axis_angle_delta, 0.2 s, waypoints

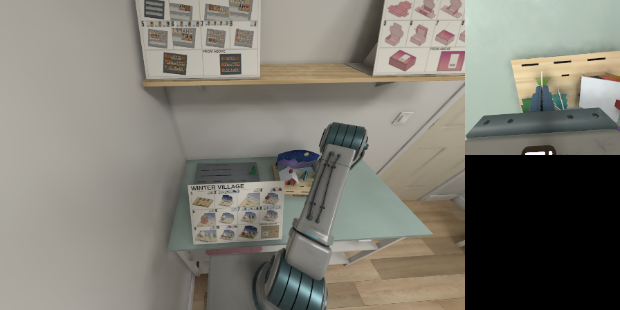R 542 -369 106, -1 0 -100, 8 100 0, 2. Base. Head -3 43. Camera 6 146 810, 73 -4 -68, -5 -100 0

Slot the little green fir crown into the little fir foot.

position: 0.0 0.0 -1.0; rotation: -0.38 -0.93 -0.03 0.1; gripper: 0.0
base: 0.0 0.0 0.0
